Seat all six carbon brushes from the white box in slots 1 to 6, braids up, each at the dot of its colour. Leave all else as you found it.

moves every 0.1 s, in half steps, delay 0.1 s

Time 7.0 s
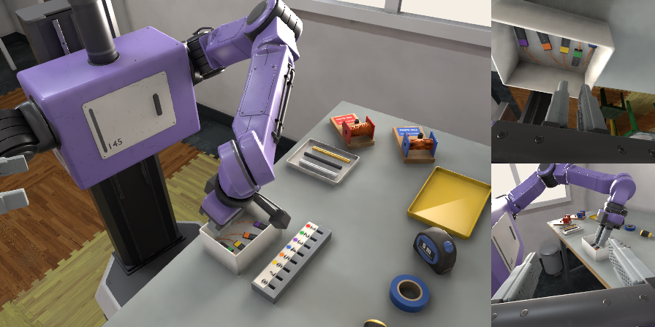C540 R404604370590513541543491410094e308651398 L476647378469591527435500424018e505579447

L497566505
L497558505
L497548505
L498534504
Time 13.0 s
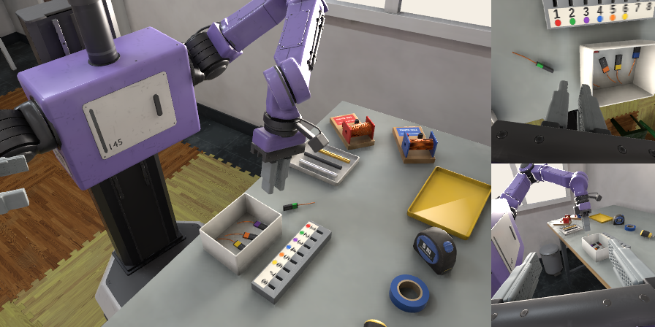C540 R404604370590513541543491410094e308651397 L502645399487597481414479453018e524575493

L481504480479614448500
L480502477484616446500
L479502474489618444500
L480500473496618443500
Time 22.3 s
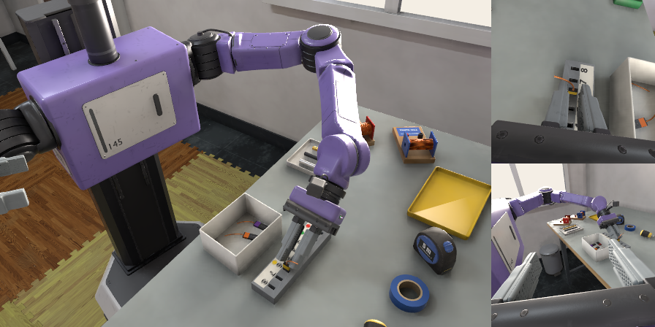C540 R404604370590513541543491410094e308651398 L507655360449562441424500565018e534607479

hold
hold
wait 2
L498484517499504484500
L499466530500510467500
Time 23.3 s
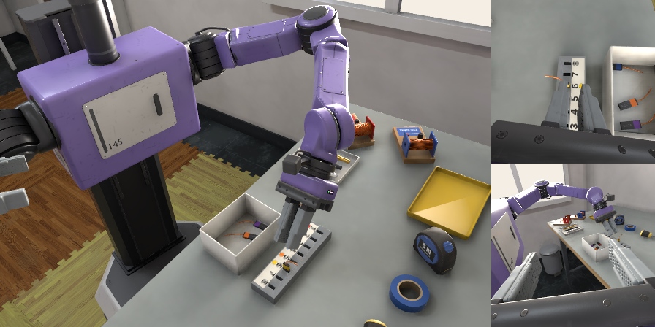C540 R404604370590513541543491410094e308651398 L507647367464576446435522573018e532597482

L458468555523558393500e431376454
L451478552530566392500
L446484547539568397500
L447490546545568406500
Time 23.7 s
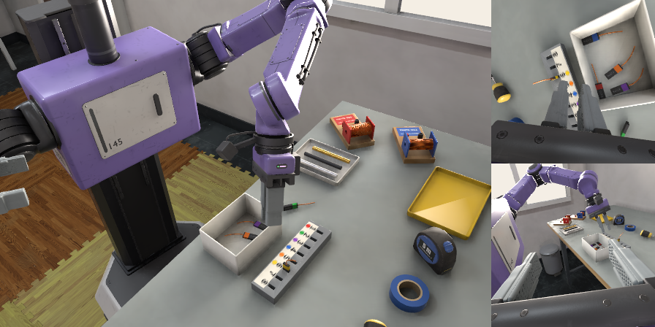C540 R404604370590513541543491410094e308651398 L500641375498592461480538590018e524578480

L449496542548562419500
L453506537546556433500
L461516530538544449500
L472522522530532466500
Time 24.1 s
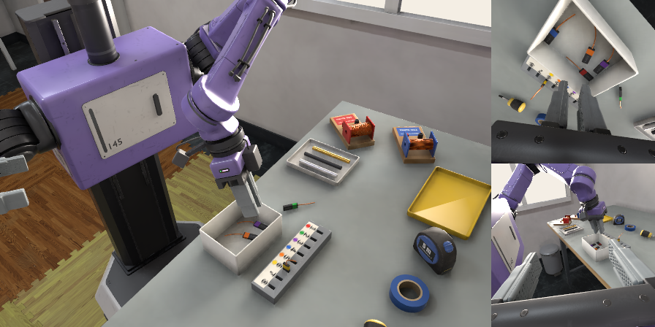C540 R404604370590513541543491410094e308651398 L492641381529593479524514596018e508563470

L482520514518518480500
hold
hold
hold
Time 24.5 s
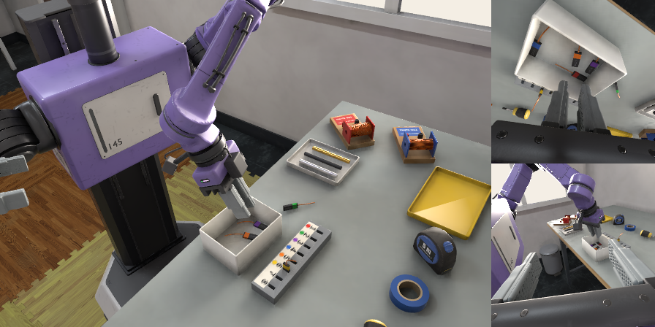C540 R404604370590513541543491410094e308651398 L490643383538591485535501594018e500561464

hold
L496514503
L496526505
L496544505500502500500
L496556503
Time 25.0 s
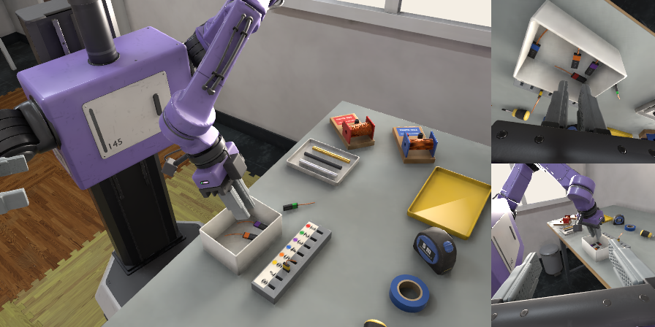C540 R404604370590513541543491410094e308651398 L489645383538591486535500594018e500561463

L496566503
L496568503
L498560504
L498550504
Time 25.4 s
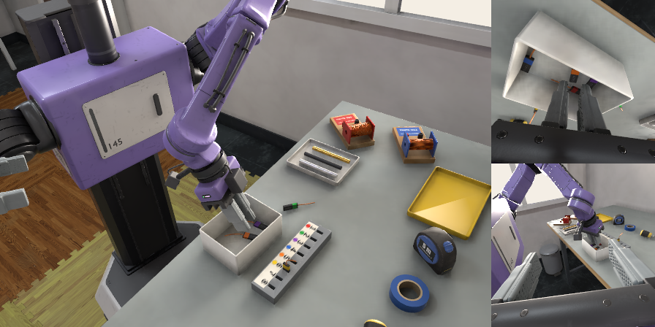C540 R404604370590513541543491410094e308651398 L489654383538591485536500593018e501564460

L498534504
L497522501
L497512501
hold
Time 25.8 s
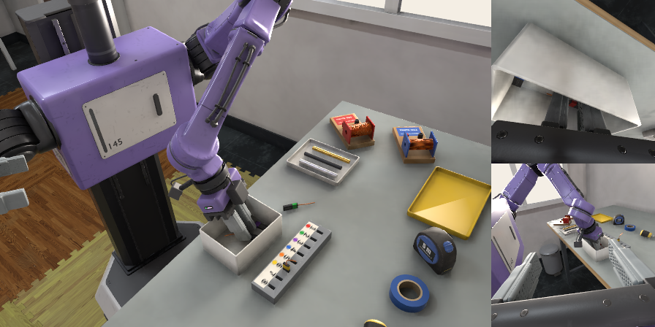C540 R404604370590513541543491410094e308651398 L489660383538591485536500593018e502567457

hold
L499502502500500500490
hold
hold
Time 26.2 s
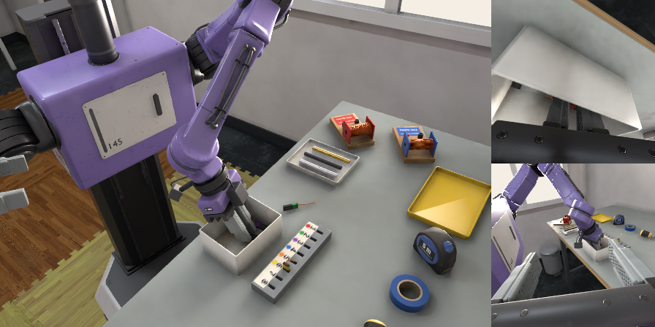C540 R404604370590513541543491410094e308651398 L489661383538591485536500593012e502567457

hold
L499502502500500500496
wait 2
L499486502
L501466503497498501500
L506440501491492509500
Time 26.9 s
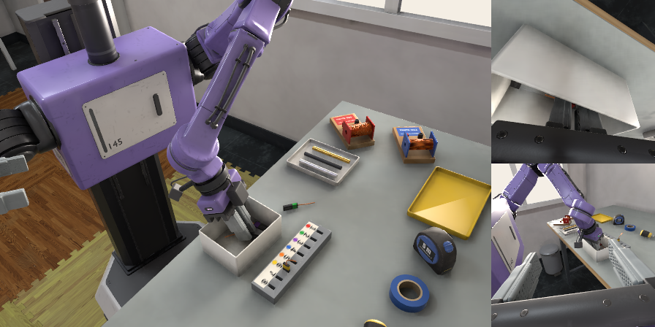C540 R404604370590513541543491410094e308651398 L489660383538591485536500593012e502567457

L514424498482482518500e529492550
L526416492471470533500
L537418489462458546500
L546436487456448563500
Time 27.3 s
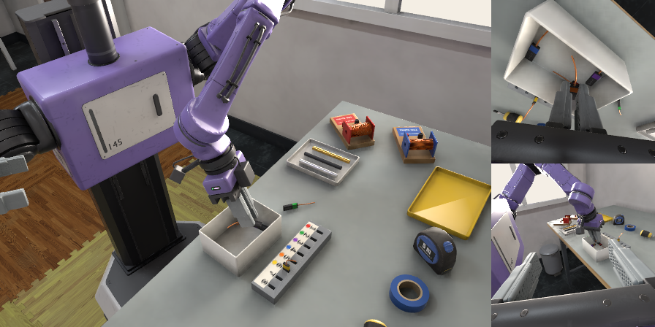C540 R404604370590513541543491410094e308651397 L492648382530593479525513596012e505564465

L552458485452442577500
L555482482455438589500
L554498480459436600500
L552508479466440608500
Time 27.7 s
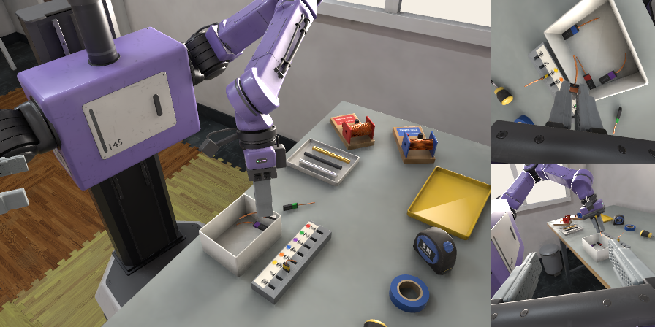C540 R404604370590513541543491410094e308651397 L499642379499592461484538591012e521573481

L551512478472444613500
L545512480477452611500
L543512481483460605500
L533512483488470590500
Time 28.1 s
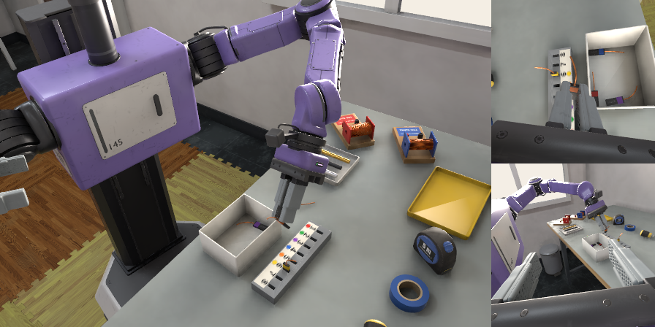C540 R404604370590513541542491410094e308651397 L507643376463573443438526574012e532593492

L524514487492480572500
L513518491495488547500
L506522496
L500518500499498511500
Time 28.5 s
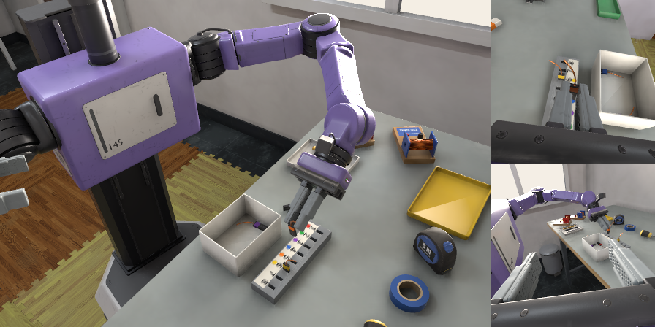C540 R404604370590513541543491410094e308651397 L511645373446553435424502565012e535607495

hold
hold
hold
hold
L496506494
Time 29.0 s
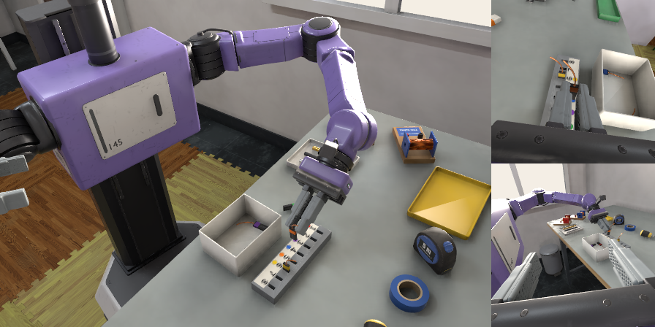C540 R404604370590513541543491410094e308651397 L511647373444552435424500565012e536609495

L495510482
L495516469
L494520462
L492520461
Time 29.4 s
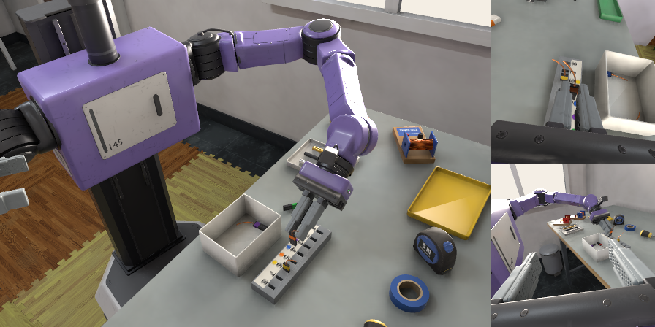C540 R404604370590513541543491410094e308651397 L511649370444552435424500565012e536609492

L493518468
L495514478
L498514490
L496510498
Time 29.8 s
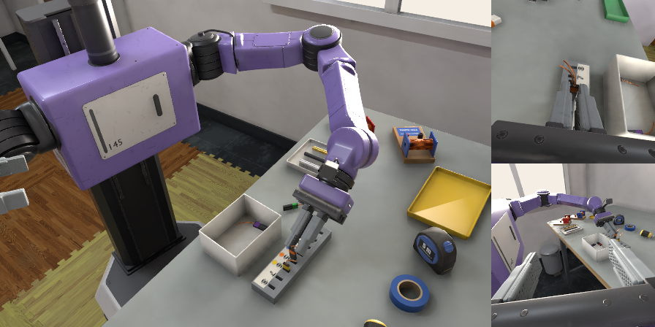C540 R404604370590513541543491410094e308651397 L510651365444552435424500565012e535610486

L497510501
L496508503
L498510504
hold
